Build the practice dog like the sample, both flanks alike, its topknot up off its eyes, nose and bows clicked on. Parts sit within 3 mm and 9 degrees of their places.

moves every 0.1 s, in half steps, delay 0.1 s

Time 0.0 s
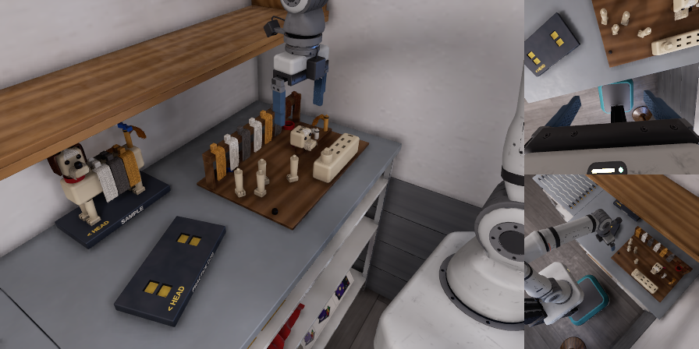C536 R515590427499600500571500571110e581500368

hold
R500498500
Re503508498
Re504518495
Re506526494
Re508532493
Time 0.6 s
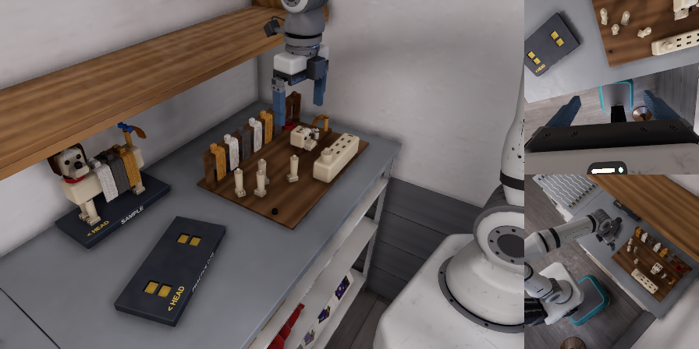C536 R515590427499600500571500571110e581502368

Re508536493
Re508540493
Re506538494
Re506536494
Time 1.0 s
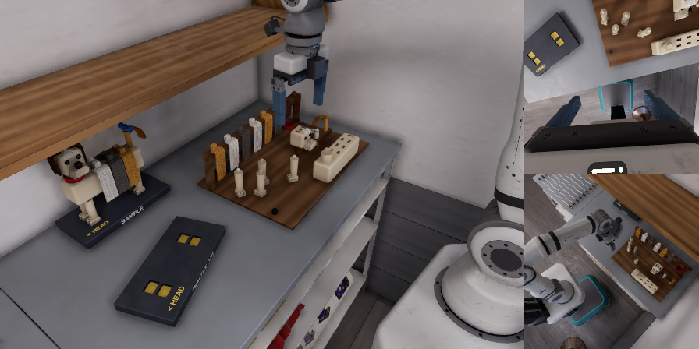C536 R515590427499600500571500571110e583509366

R500500500e504532495
Re503526498
R500502500
hold
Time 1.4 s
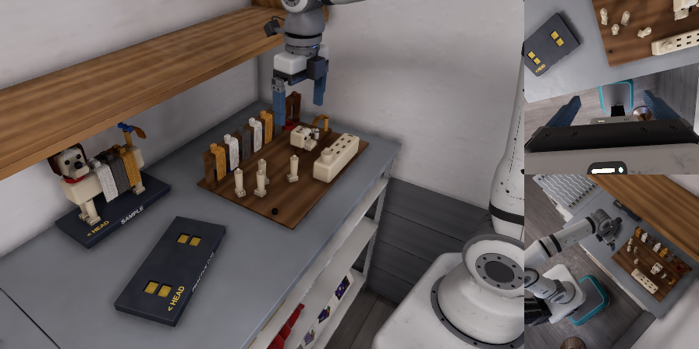C536 R515590427499600500571500571110e584516366

hold
B503500500
R500500500 B511500499
B523500499
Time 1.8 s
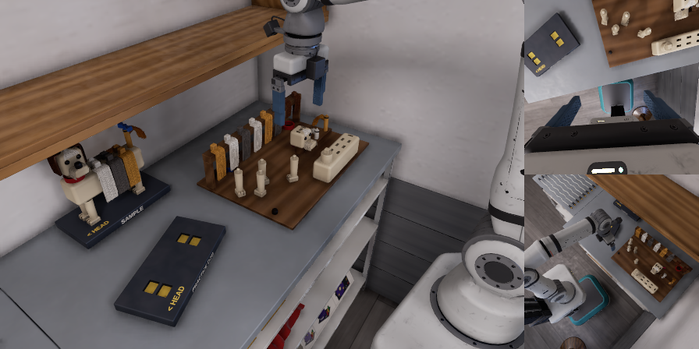C536 R515590428499600500571500571110e583516366

B532500498
B534500498
B528500497
B517500497
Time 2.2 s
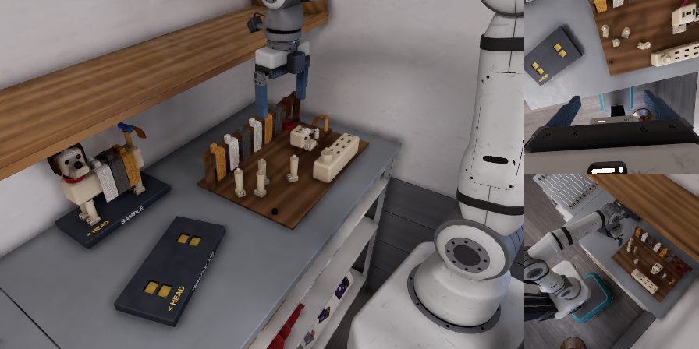C536 R506590437500600500571500571110e575516374

hold
hold
hold
hold
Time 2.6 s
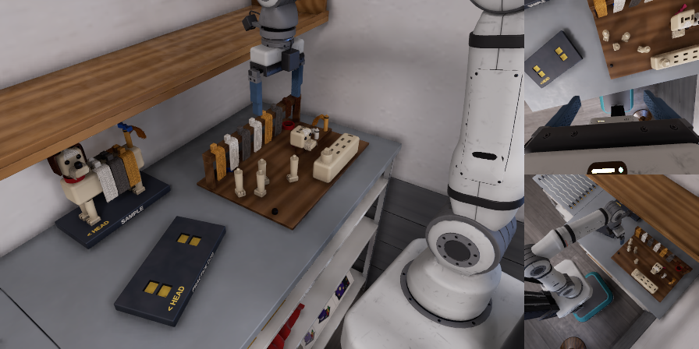C536 R504590439499600500571500571110e572516377

R498510520502498503500 B500500500
R494522541506498506500
R487538570509496511500
R483548591511494515500
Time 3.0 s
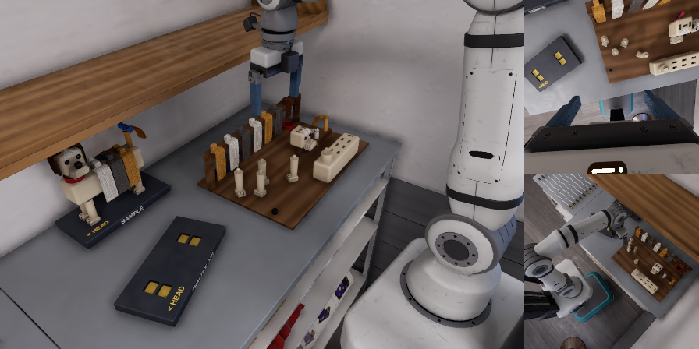C536 R503593444497600502570501571110e571516378

R483552602514494517500
R483556607514494517500
R481556608514494517500
R482556609515494519500
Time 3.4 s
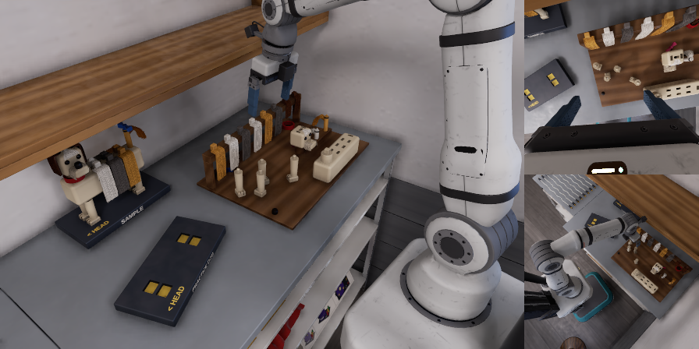C536 R499603465485598510567503575110e566519388

R482556609517494518500
R483556607517494518500
R481556608517494518500
R481556608515496519500
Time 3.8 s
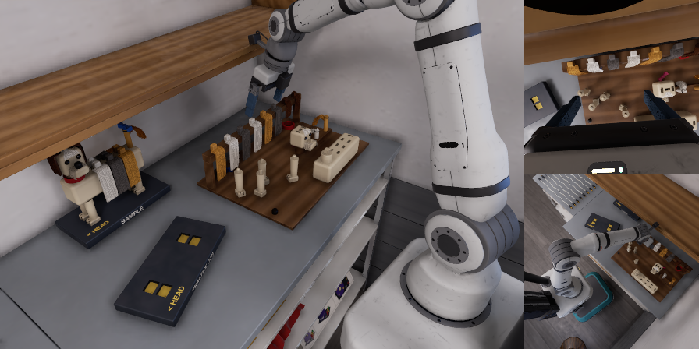C536 R495615487472594520563502578110e560524401

R481556608516496516500
R481556608516494516500
R479558604516494516500
R479556595516496516500
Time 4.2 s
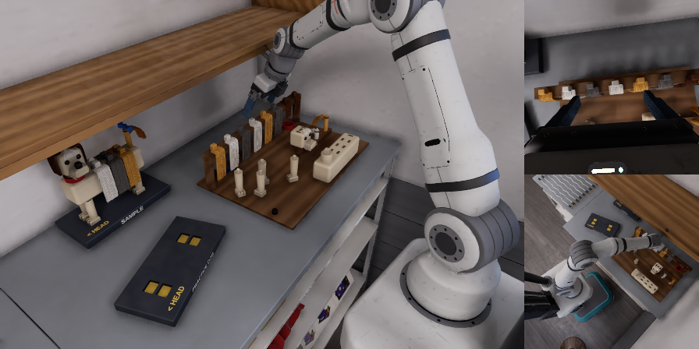C536 R491626508461588528560501580110e556533417

R477550571514498513500
R478538545510498510500
R487522521
hold
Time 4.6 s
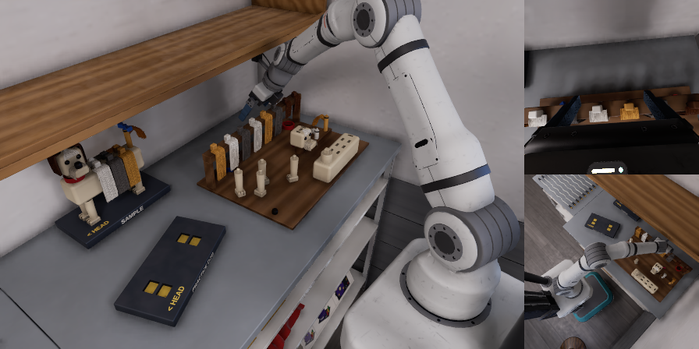C536 R487636522453582534558500581110e553543428

hold
hold
hold
R492510502
R487520505
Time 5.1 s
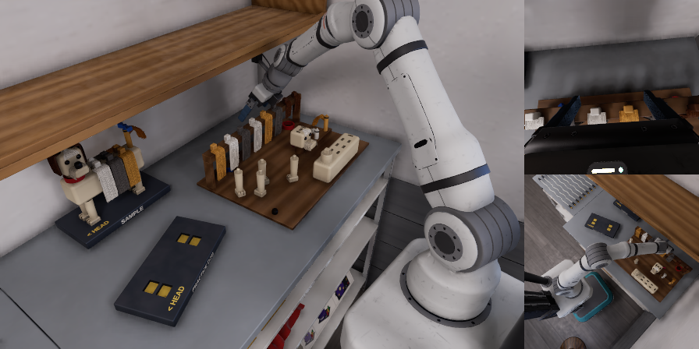C536 R487636522453582534558500581110e552544429

R484530509
R487530510
R497520502
R506512494
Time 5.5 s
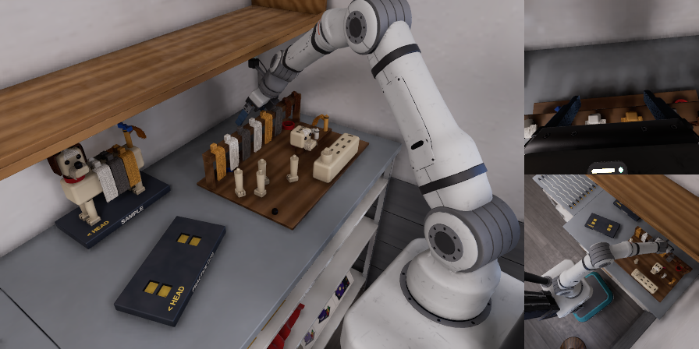C536 R484641523453582534558500581110e550547432

R516504488499500498500
R522502485494500494500
R529502479492500491500
R537504472490500487500
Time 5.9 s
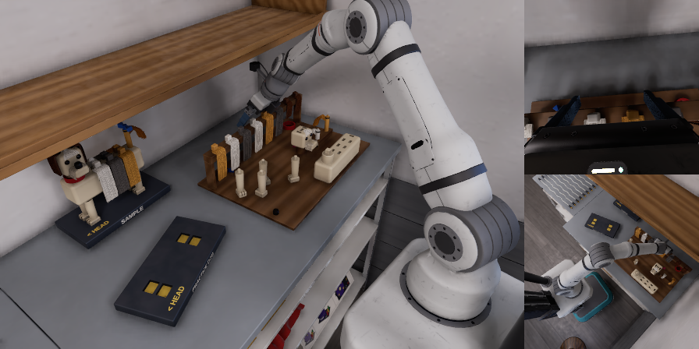C536 R486643522454583533558500581110e551547432

R547504466488500484500
R554504462486500483500
R558506460485500481500
R555506459486500480500
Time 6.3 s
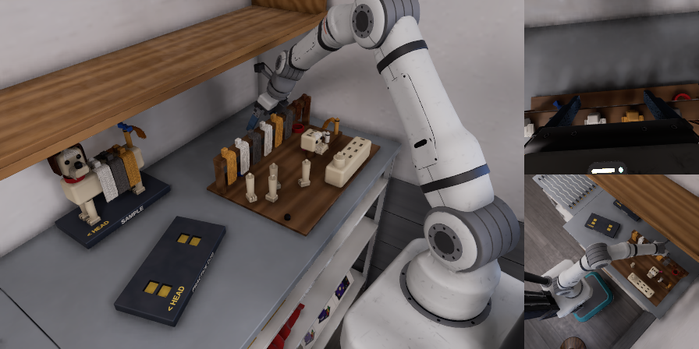C536 R495643516463589527558500581110e553543429

R548504463487500482500
R544504468489500485500
R536504475491500489500
R529504479492500491500
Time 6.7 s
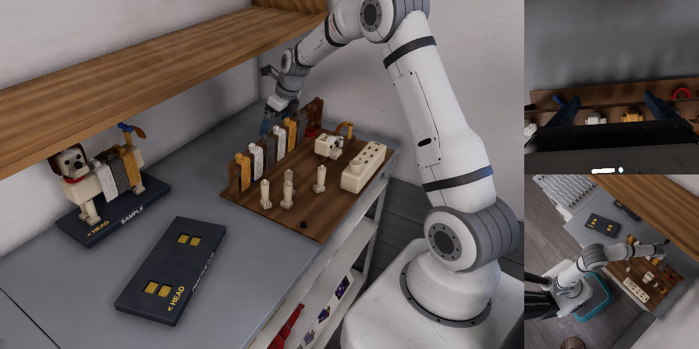C536 R504644509474595519558500581110e555540426

R516502488
hold
hold
R498492501
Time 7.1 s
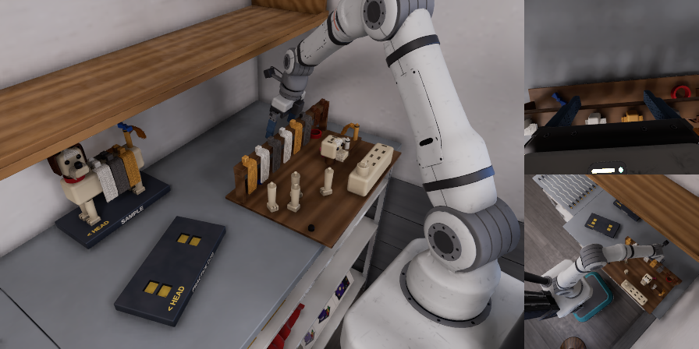C536 R508644506478596516558500581110e556539425

R495480503
R496458500500500500500
R498446492499500498460
R500450479497500495460
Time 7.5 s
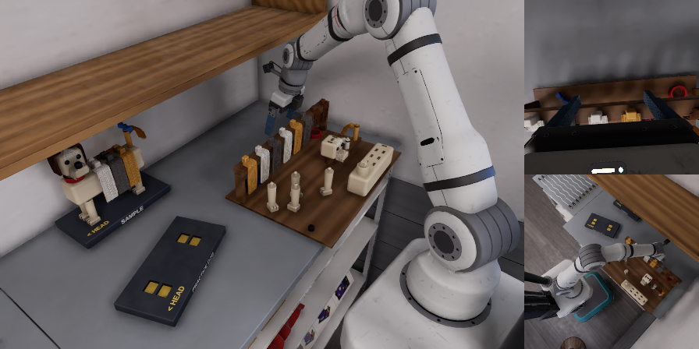C536 R508639506479596515558500581110e556538424

R499464466493500492460
R502484443491500489460
R506496423489500485460
R511506403487500482460
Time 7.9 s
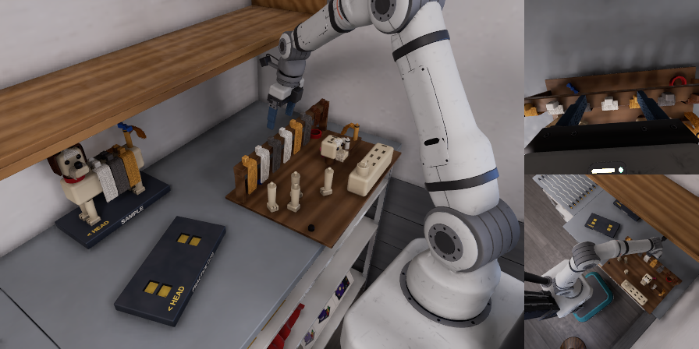C536 R508633498485598511558500581083e557534419

R512514394486500480463
R515522390485500478500
R515526390484500479500
R513528391484500479500
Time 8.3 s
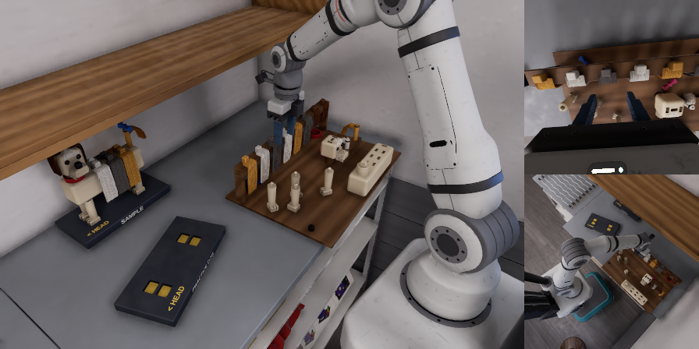C536 R511636476499600502558499581047e556529410

R513528391484500479500
R512528394486500480500
R513528402486500483500
R509524423488500486500
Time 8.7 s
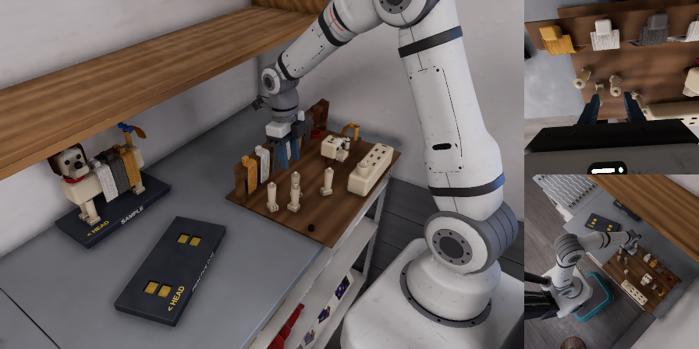C536 R513642454513599492558499581042e554527404

R507520448491500489500
R503510473
R501504490496500498500
hold
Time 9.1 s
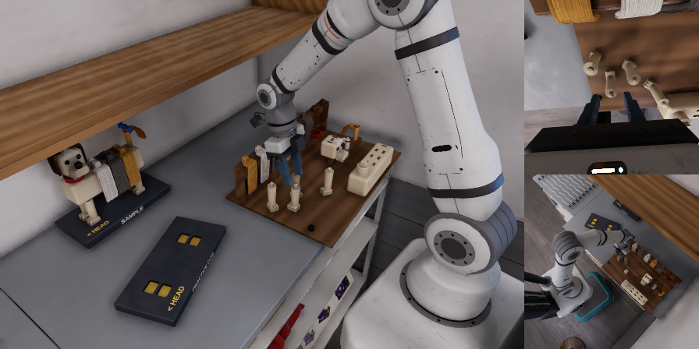C536 R515646445519597487558500581042e552527401

hold
R502512499500502500494
R505524497500504500500
R507536496
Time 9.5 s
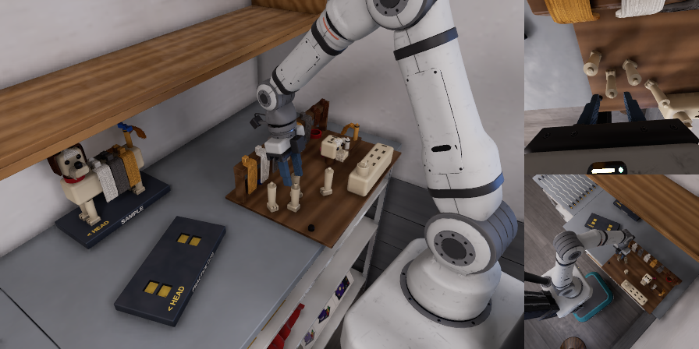C536 R515647444519597486559500581040e551527402

R506538494
R508536493
R506530494
R505518497
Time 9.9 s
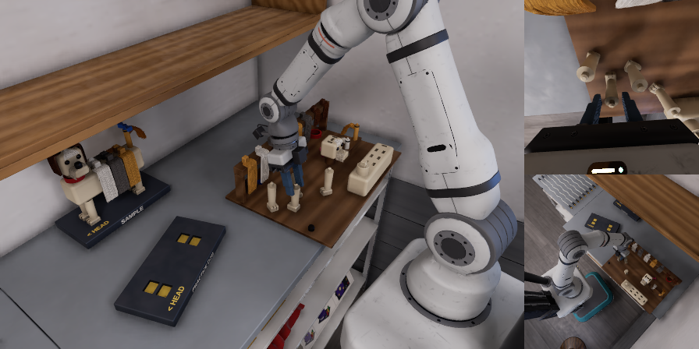C536 R516655443519597486560500580036e549529405

hold
hold
R500498500500502500476
hold
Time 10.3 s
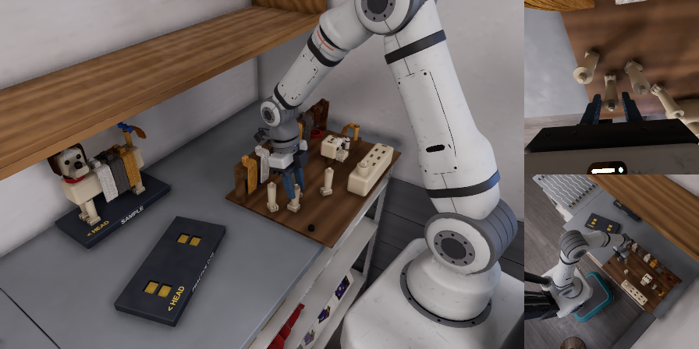C536 R517656443519597486560500580036e548530406

R500500500500500500500
hold
hold
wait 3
R499488498500498500500
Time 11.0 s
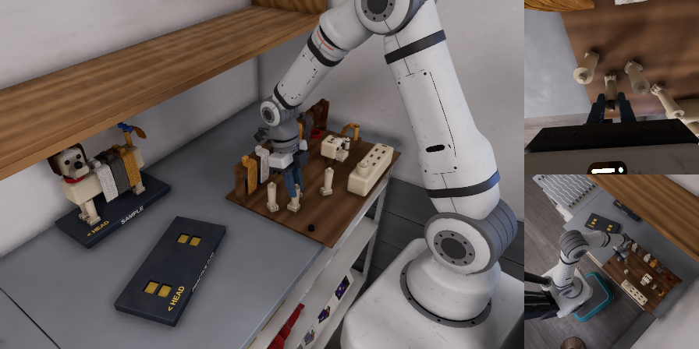C536 R517656443519597486560500580022e548530406

R500476496500496500500
R501472486499486498500
R498476476499476498500
R489478469499468498500
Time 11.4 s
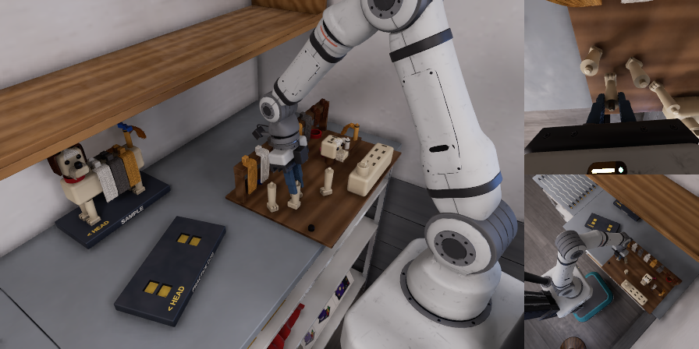C536 R517652441520597487554500584022e550528403

R481478467499462498500
R470480469499460498500
R461484472497460499500
R455490478497460499500
